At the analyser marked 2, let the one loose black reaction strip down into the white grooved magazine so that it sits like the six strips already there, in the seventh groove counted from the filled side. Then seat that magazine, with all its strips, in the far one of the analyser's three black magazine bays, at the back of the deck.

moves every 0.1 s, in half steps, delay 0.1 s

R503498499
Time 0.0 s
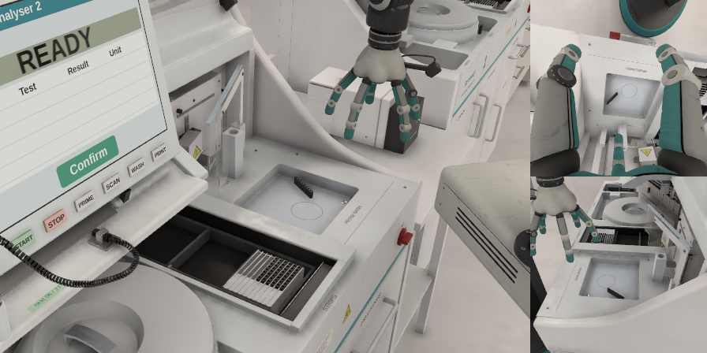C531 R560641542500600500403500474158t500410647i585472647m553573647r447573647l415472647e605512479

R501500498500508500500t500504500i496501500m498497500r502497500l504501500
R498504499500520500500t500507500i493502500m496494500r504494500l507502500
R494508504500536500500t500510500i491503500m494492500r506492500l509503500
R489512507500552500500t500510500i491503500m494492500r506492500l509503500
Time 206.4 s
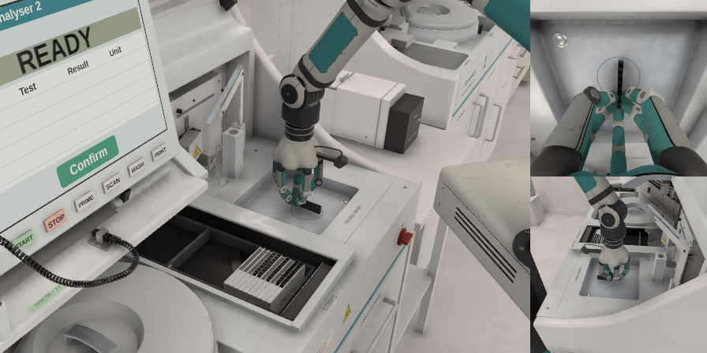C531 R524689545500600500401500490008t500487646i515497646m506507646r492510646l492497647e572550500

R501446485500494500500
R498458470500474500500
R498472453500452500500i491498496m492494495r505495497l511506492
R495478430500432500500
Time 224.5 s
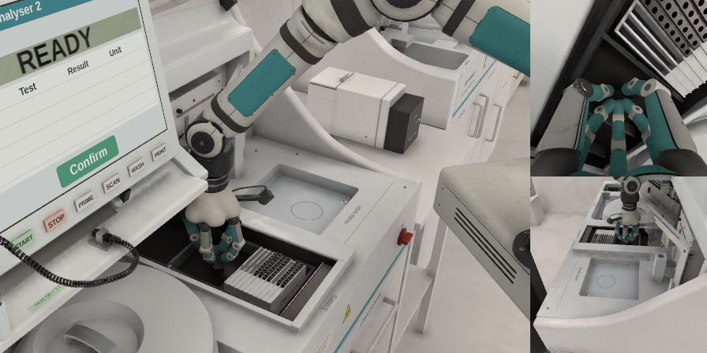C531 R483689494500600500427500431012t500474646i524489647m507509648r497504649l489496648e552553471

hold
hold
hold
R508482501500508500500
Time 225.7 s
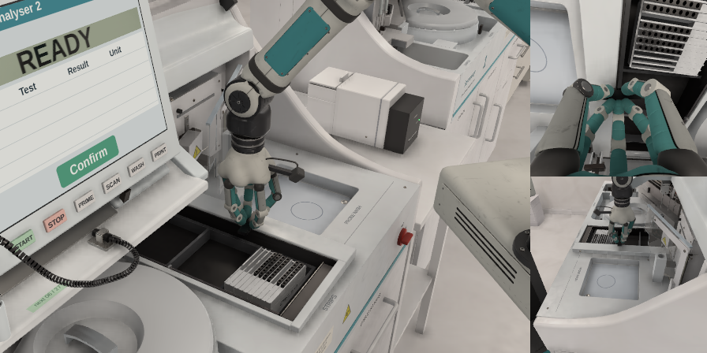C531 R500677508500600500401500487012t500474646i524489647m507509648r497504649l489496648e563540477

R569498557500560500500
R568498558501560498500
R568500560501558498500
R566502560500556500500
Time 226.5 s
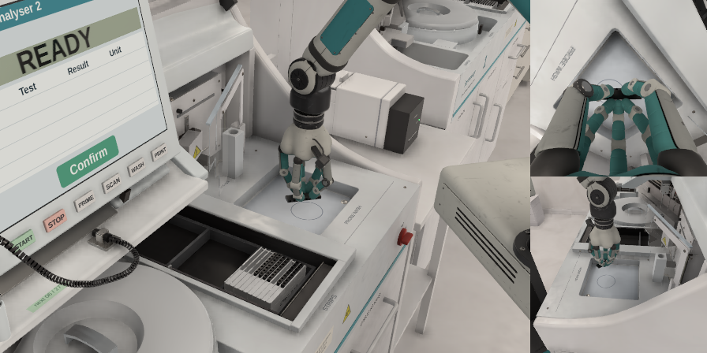C531 R529679536500600499427501569012t500474646i524488647m507509648r497504649l489496648e576537492

R557508565502550501500
R559508566502550501500
R559508566500550500500
R555508560500548500500
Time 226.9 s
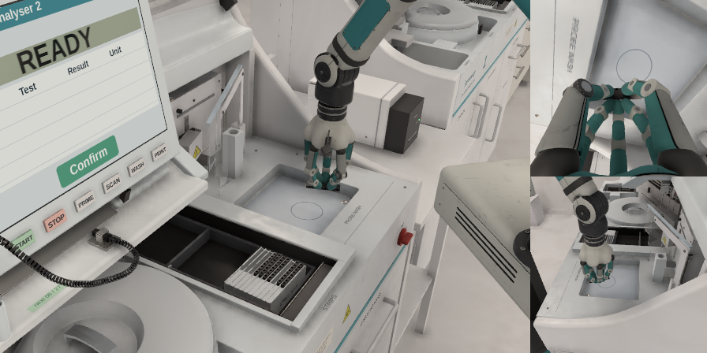C531 R542682551500600500460500591012t500474646i524488647m507509648r497504649l489496648e582539501

R549506554501542498500
R537504539501530498500
R524502523502520501500
R512500508502510501500
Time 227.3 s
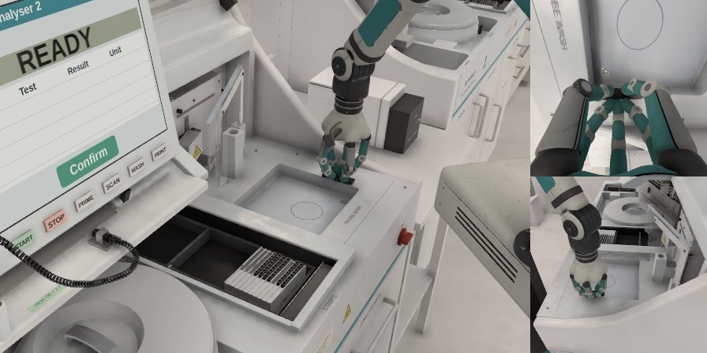C531 R551683562500600499487501599012t500474646i524489647m507509648r497504649l489496648e587542507

R506498502
hold
hold
R500502500
R498506499
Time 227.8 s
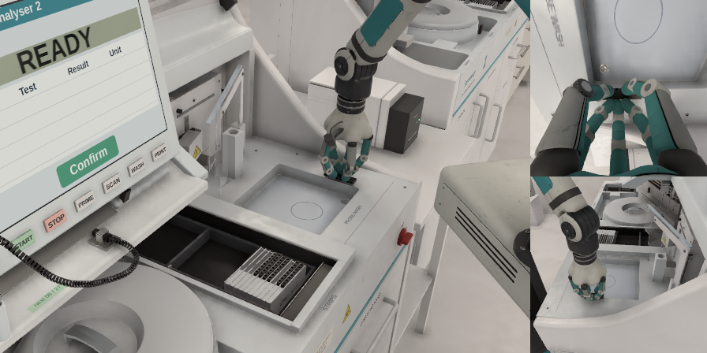C531 R552684563500600500489500599012t500474646i524488647m507509648r497504649l489496648e588543508

R500506500
R503504499t500506498i492506496r507491494l512504493
R503502499t500502498i496505497m497496495r502498496l504501495
Rt500496500i504502499m507510498r489515501l489497498
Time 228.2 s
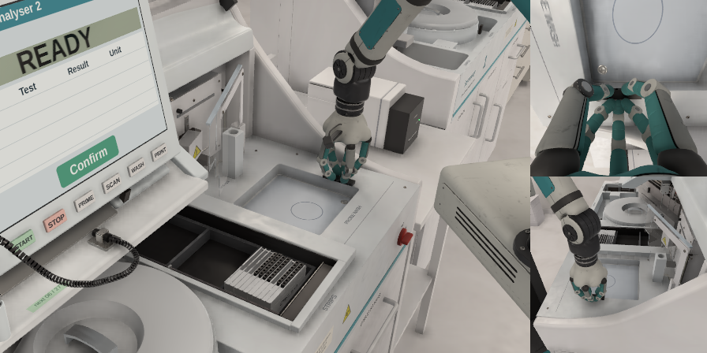C531 R551685563500600500489500599012t500474646i524488647m507509648r496504649l489496648e587544508

Rt500491500i509501500m513518498r484522498l479493498
Rt500490501i510500501m513518500r483525500l480493500
Rt500494501r490515498
Ri503499500
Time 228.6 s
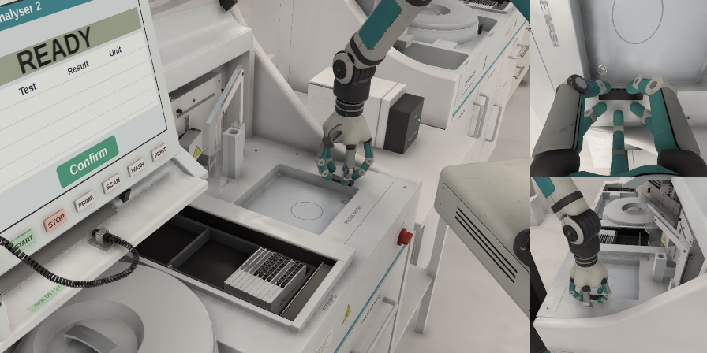C531 R551685563500600500489500599047t500466646i531490647m518525646r482525648l471490646e587544509

hold
Rl499500500
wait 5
R503496497
R503488497
R501478496
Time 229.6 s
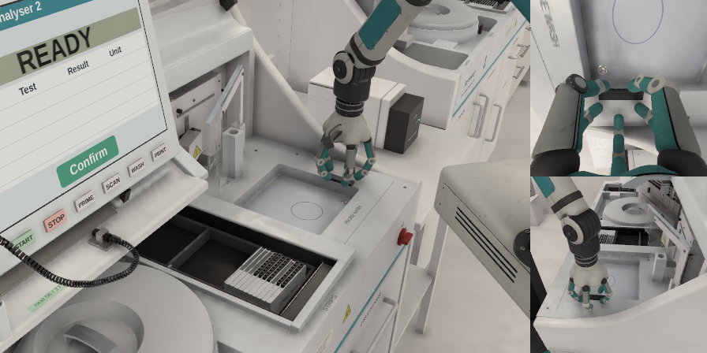C531 R551685563500600500489500599054t500465647i533489646m521528647r480528647l467489647e587544508

R495476485
R488478474
R487484472500492500500
R488488479500478500500
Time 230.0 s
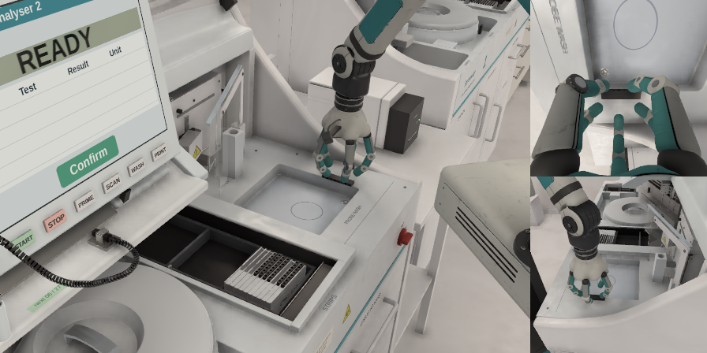C531 R550681560500600500489500599054t500465647i533489646m521528647r480528647l467489647e587540506

R494494487500456500500
R500496494500434500500
R501498498500418500500
R501498498500410500500
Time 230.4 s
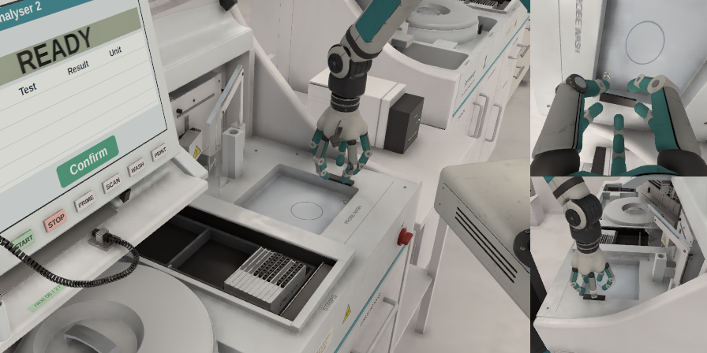C531 R548680557500600500458500591054t500465647i533489646m521528647r480528647l467489647e587539504

R501498498500408500500
R501496498500406500500
R501496498500406500500
R501496498500406500500
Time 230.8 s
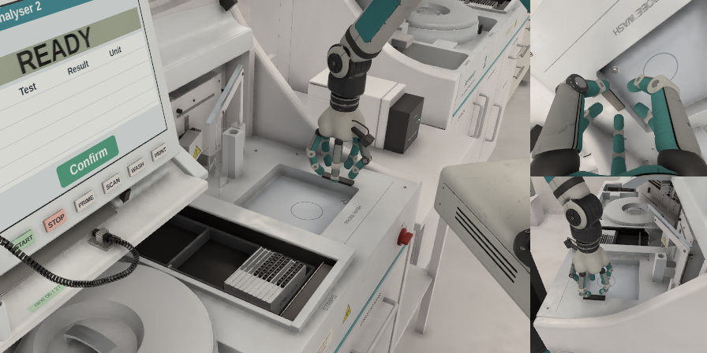C531 R547679557500600500409500541054t500465647i533489646m520528647r480528647l467489647e586539504

R501498498500406500500
R501498498500406500500
R501498498500406500500
R499496497500410500500
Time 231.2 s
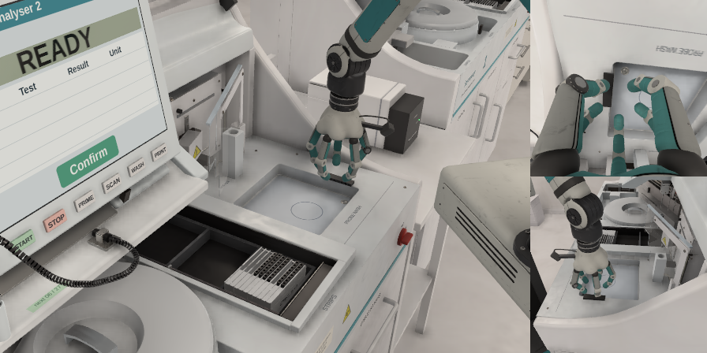C531 R547679557500600500405500470054t500465647i533489646m520528647r480528647l467489647e586539504

R501496498500422500500
R501498498500436500500
R503498499500454500500
R503498499500472500500
